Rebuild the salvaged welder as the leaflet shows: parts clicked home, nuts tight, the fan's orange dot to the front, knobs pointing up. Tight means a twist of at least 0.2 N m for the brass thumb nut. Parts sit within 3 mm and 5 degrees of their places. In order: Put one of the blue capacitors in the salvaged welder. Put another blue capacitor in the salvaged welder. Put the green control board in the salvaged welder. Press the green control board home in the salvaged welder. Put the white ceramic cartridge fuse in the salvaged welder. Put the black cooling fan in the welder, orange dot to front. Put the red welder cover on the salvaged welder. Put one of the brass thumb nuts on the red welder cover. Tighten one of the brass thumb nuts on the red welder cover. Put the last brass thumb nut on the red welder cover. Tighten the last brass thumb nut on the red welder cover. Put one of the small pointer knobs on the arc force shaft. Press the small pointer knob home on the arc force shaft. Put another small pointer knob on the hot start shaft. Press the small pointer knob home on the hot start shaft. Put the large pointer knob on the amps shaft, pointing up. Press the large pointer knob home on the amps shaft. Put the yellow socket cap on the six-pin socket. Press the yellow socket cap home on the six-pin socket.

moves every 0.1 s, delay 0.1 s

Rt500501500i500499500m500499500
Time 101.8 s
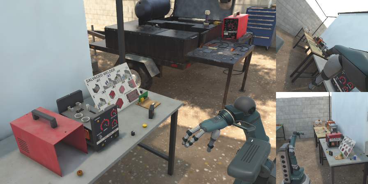C526 R554634405456588482416452474096t515488623i521606624m504606625e636683438

R493500504499503499500t500512501i500488501m500488500
R482501510497508497500t500511501i500487501
R472504517496513496500t500514501i500487501m500488500
R467507524495515495500t500513500i500488500m500488500
R465512529494517495500t500512500i500489500m500488500
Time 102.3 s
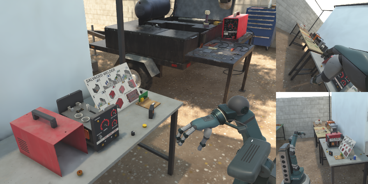C526 R546635410457589483411455488075t515502625i521591626m504593625e632682436

R465517533494518495500t500506500i500498500m500498500
R467521538494518496500t501525497i500486499m500492499
R467526542494518496500t500509499i500493499m500496499
R467529544494518496500t502526495i499480497m500488498
R466531545493518496500t499489501i500506500m500500501
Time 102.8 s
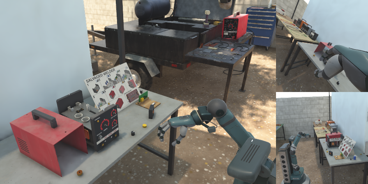C526 R528646428461591486409464522040t516523623i521575625m504581625e628682433

R468529544493517497500m500502501
R471527541494515498500t499483502
R475523535495512498500
R480519529496509498500
R488512519498506499500
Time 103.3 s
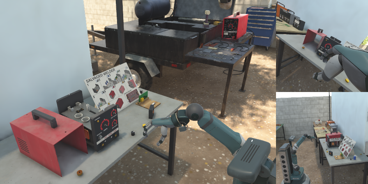C526 R513660448462591485417474548053t515513624i521581625m504581625e623681432

R495505509
R500500503
hold
hold
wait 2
R500497500
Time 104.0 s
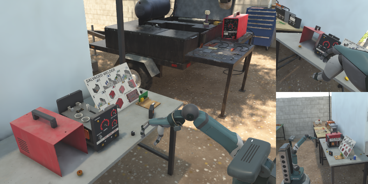C526 R510662452462591485418474551054t515513624i521581625m504581625e621681432

R500493500e501493500
R500489500e502487499
R501485500e502483499
R500481500e501482500
R500477500e499479500
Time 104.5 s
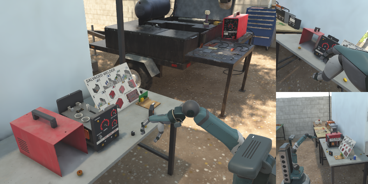C526 R511656452462591485418474551054t515513624i521581625m504581625e621677432

R500473500e496478501
R500474500e497478501
R500477500e499478500
R500479500e501479500
R500479500e500479500
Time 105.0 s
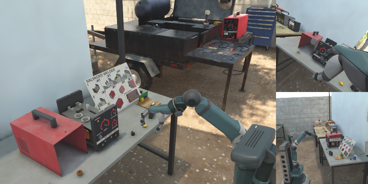C526 R511643452462591485418474551054t515513624i521581625m504581625e620665433

R500478500e500479500
R500478500e500479500
R500479500e501479500
R500479500e500479500
R500479500e500479500
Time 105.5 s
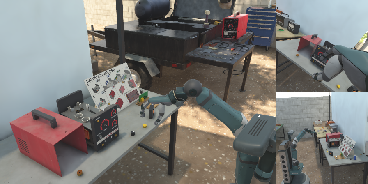C526 R511632452462591485418474551054t515513624i521581625m504581625e619654433

R500480500e501479500
R500479500e501479500
R500479500e501479500
R500479500e500479500
R500480500e501479500
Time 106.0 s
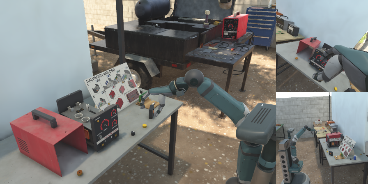C526 R511621452462591485418474551054t515513624i521581625m504581625e619643433

R500479500e501479500
R500479500e500479500
R500478500e500479500
R500478500e500479500
R500479500e501479500
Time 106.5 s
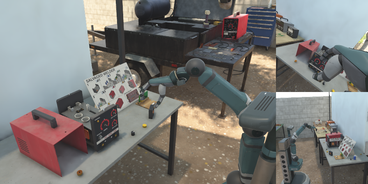C526 R511610452462591485418474551054t515513624i521581625m504581625e619631433

R500479500e500479500
R500478500e500479500
R500479500e501479500
R500480500e502479500
R500482500e503479499
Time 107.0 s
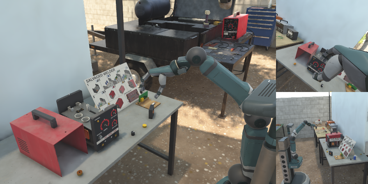C526 R511598452462591485418474551054t515513624i521581625m504581625e619620433

R500485500e506480499
R500490500e504486499
R500495500e502494500
R500498500
hold
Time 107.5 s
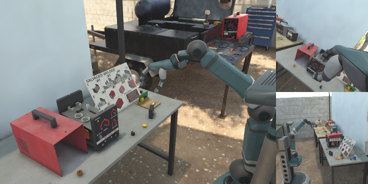C526 R510593452462591485418474551054t515513624i521581625m504581625e621612432

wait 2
R500498500
R500495500e500496500
R500491500e501491500
R501487500e501486500
R501482500e501482500
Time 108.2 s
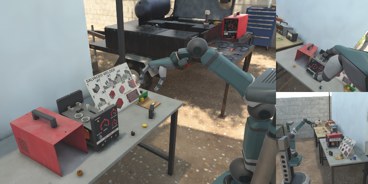C526 R510590451462591485418474551054t515513624i521581625m504581625e621610432

R500478500e500479500
R500475500e498478501
R500473500e496479501
R500475500e496479501
R499478500e499479500
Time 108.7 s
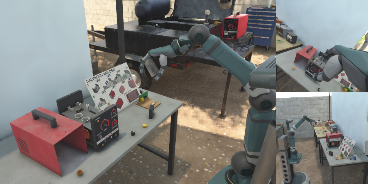C526 R511577451462591485418474551054t515513624i521581625m504581625e620599432

R500479500e501479500
R500478500e500479500
R500479500e501479500
R500480500e501479500
R500480500e501479500
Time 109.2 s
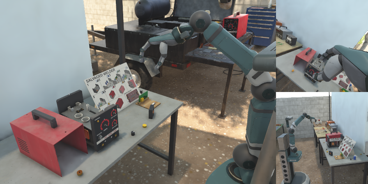C526 R510566451462591485418474551054t515513624i521581625m504581625e619588433

R500478500e500479500
R500479500e501479500
R500478500e500479500
R500479500e501479500
R500478500e500479500
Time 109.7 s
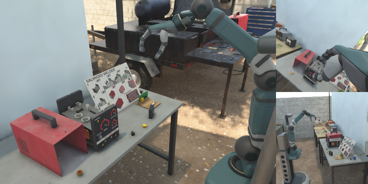C526 R511554451462591485418474551054t515513624i521581625m504581625e619577433

R500479500e501479500
R500479500e501479500
R500479500e501479500
R500478500e500479500
R500479500e501479500
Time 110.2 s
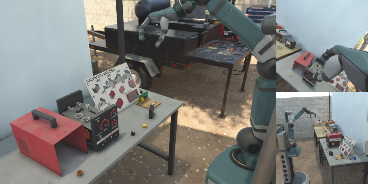C526 R510544451462591485418474551054t515513624i521581625m504581625e620565433

R500479500e501479500
R500478500e501479500
R500478500e500478500
R500478500e500478500
R500478500e501479500
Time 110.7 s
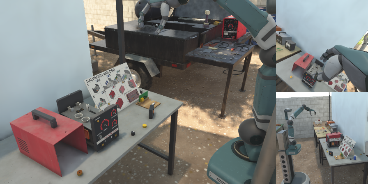C526 R510533451462591485418474551054t515513624i521581625m504581625e620554433

R500480500e502479499
R500484500e505479499
R501488500e505484499
R501493500e503491499
hold
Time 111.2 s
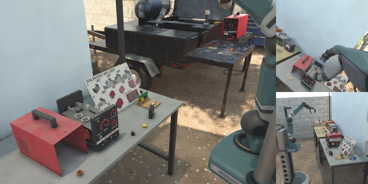C526 R511523451462591485418474551054t515513624i521581625m504581625e621543432

hold
hold
hold
B502500498
B511500488
B525499472
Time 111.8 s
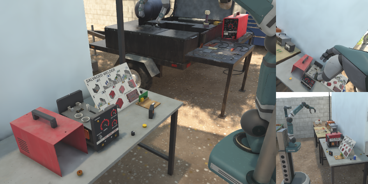C526 R511523452462591485418474551054t515513624i521581625m504581625e621542432

R498501504 B540498455
R497501505 B551497444
B557497438
R501499501 B557497438
B551497443
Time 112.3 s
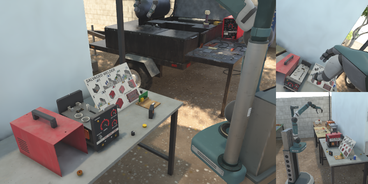C526 R505523494460591493429474566054t515513624i521581625m504581625e611542451

B542498454
R501499498 B528499471
B512500488
R501499496
hold
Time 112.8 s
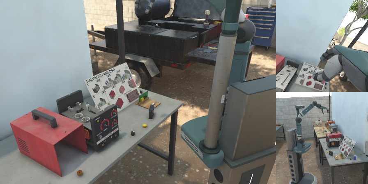C526 R505523522459591497438475574054t515513624i521581625m504581625e604542469

hold
hold
hold
hold
hold
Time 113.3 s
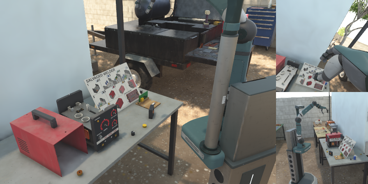C526 R505523521459591497438474574054t515513624i521581625m504581625e605542469

hold
hold
hold
R503500514498506502500
R506500529495512504500
R509501541493516506500
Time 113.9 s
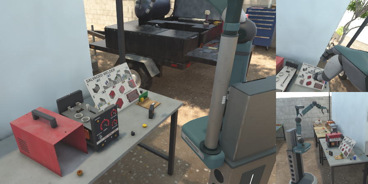C526 R506523523458591497440475576054t515513624i521581625m504581625e605542469

R511501547493518508500
R512502550493519508500
R512505550493518508500
R509513549494517508500
R508521548495515507500
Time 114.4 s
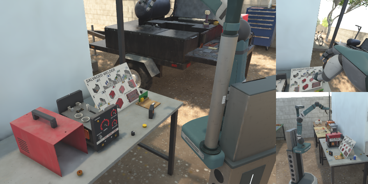C526 R510524546446584501470480593054t515513624i521581625m504581625e601542472

R506532545496513506500
R503543542497510505500
R500550537498508504500
R499553534499506503500
R499554533499506502500
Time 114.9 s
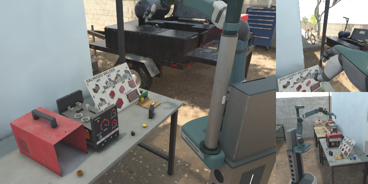C526 R511544570438578507494486599054t515513624i521581625m504581625e600542474

R499553532498506502500
R499553532499505502500
R498554532499505503500
R498553532499505503500
R498553532499505503500
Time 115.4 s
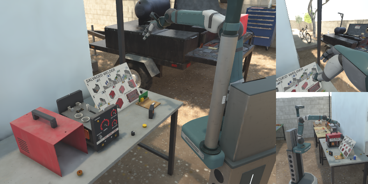C526 R509570585436576511503488599054t515513624i521581625m504581625e596543479

R498553532499505503500
R498553532499505502500
R498553532499505502500
R498553531499504503500
R498553531499504503500
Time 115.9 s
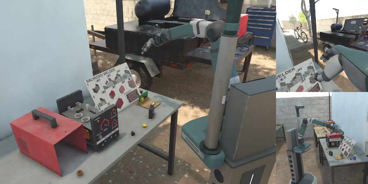C526 R507601603433573515513491599054t515513624i521581625m504581625e588547493

R498553532499504503500
R498553532499504503500
R498553531499504503500
R499553531499504503500
R499553532499504503500
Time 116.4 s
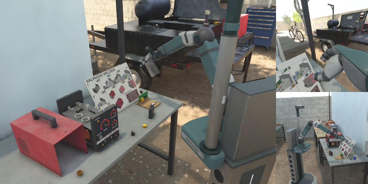C526 R505627618431570518520494598054t515513624i521581625m504581625e579557511

R498553532499504503500
R498553531499504503500
R498553531499504503500
R498552531499504503500
R498549530500503503500
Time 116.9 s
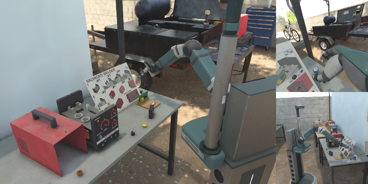C526 R503655634429567521527498596054t515513624i521581625m504581625e571576529

R499544527500503503500
R499535522500503502500
R500526516500502502500
R501514509
hold
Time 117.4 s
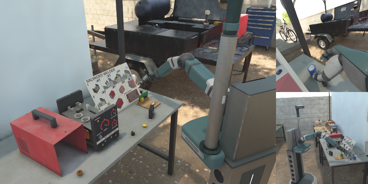C526 R502677648427564524532500595054t515513624i521581625m504581625e567597540

hold
hold
R494506504
R488512507500499500500
R485515507
R486513507500499500500
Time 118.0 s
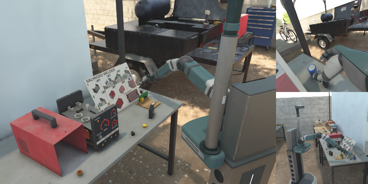C526 R500680649427564524531500595054t515513624i521581625m504581625e566603542

R487512506500499499500
R487512505500499499500
R489510504500499500500
R492508503
R494505502
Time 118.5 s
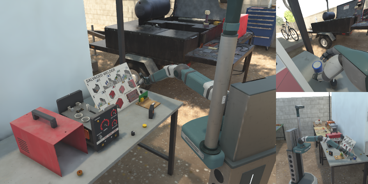C526 R492686652427565522529500596054t515513624i521581625m504581625e563616543

R496503502
R498501501500500500500
hold
hold
Rt500506500i500495500m500495500
hold
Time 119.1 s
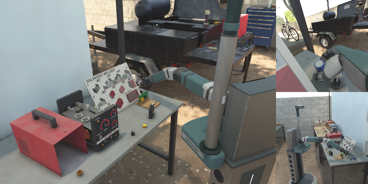C526 R491688653427565521528501596054t515513624i521581625m504581625e562620544

Rt500506500i500495500m500495500
Rt500504500i500495500m500495500
Rt500504500i500496500m500495500
Rt500504500i500496500m500495500
Rt500504500i500496500m500495500
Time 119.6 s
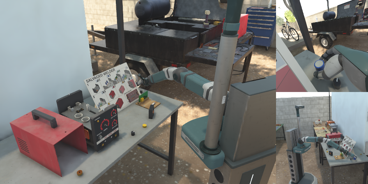C526 R491688653427565521528501596039t515520624i521574625m504574625e562620544

Rt500504500i500496500m500495500
Rt500504500i500496500m500495500
Rt500499500i500496500m500500499
Ri500496501m500501500
Rt500507499i500498500m500497500
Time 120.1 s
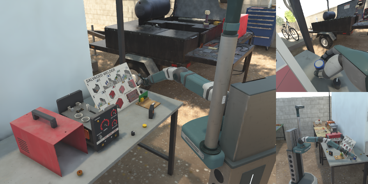C526 R491688653427565521528501596032t515522625i521569625m504569626e562619544

Rt501519496i500492498m500493499
Rt502524494i500489496m500492498
R500497500m500492497
R500493500i499487496m500491497
R500486500
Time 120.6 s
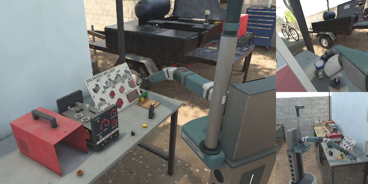C526 R491688653427565521528501596028t516525624i521567625m504568626e562619544

R500479500
R500475500t501523493m501491497
R501476500t502526492i500485495m501490496
R501483500t502528491i499483495m501489496
R500491500t502529490i499482494m500488496
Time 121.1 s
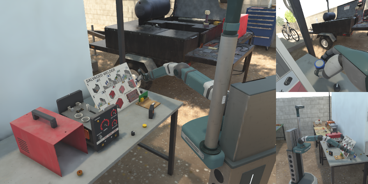C526 R491678653427564521528501596028t516525624i521567625m504568626e563612543

hold
hold
hold
R510491493498499496500
R520481485496498492500
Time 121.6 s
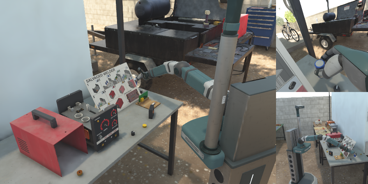C526 R491676653427565521528501596028t516525624i521567625m503568626e563610542

R529472479494497489500
R533471476492497487500
R535469475491496486500
R536468474490496486500
R536468473490495487500
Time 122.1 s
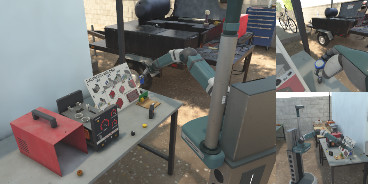C526 R506663642440579510524506597028t516525624i521567625m503568626e570586536

R535469474490495487500
R533471477490495489500
R530474479491496490500
R524480483492496492500
R518484487494497494500
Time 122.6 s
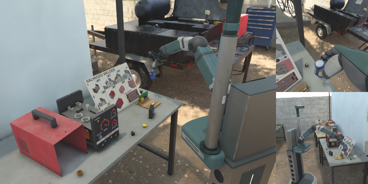C526 R523650630456589494519516597028t516525624i521567625m503568626e578570527

R510491493496498497500
R504496497
hold
hold
B499500503
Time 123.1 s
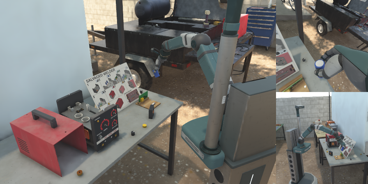C526 R529644625463592486517522596028t516525624i521567625m503568626e580567525

R500500500500500500500 B495500513
B489500527
R499499498 B483499541
Rt501529490m501488495 B479499553
B475499563
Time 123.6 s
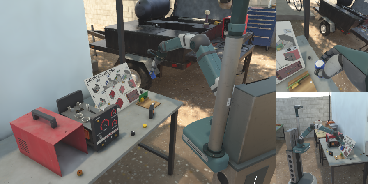C526 R520644615464592483511522597028t516525624i521567625m503568626e577567519

R500499500 B472498570
B469498577
B469498578
R500500500 B469498576
B470498574
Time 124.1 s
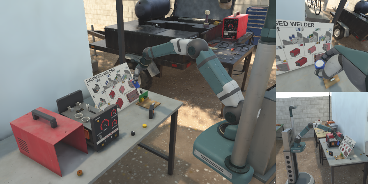C526 R489644574469592475486522597028t515525624i521567625m504568625e569567496

B473498568
R501499500 B476498559
B481499547
R501500501 B486499533
R500500501 B492499520
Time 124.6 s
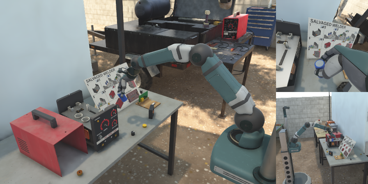C526 R471644531476592468464522591028t515525624i521567625m504568625e567567474

R500501501
R500500502
hold
hold
hold
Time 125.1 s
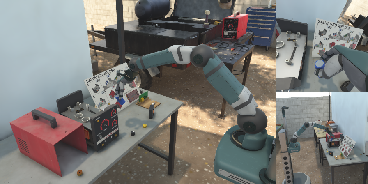C526 R469644525477592467461522589028t515525624i521567625m504568625e567567470

hold
R484499495501500505500 B500500500
R466498490502501509500
R454498487503501513500
R450499486503501514500
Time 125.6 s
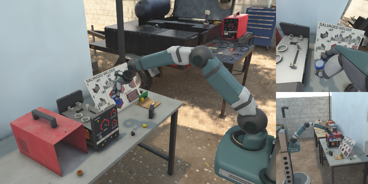C526 R465644524473591468460519590028t515525624i521567625m504568625e565569470

R450498484502501515500
R450499482501500515500
R452500481501500515500
R454500480500500515500
R456501480500500514500
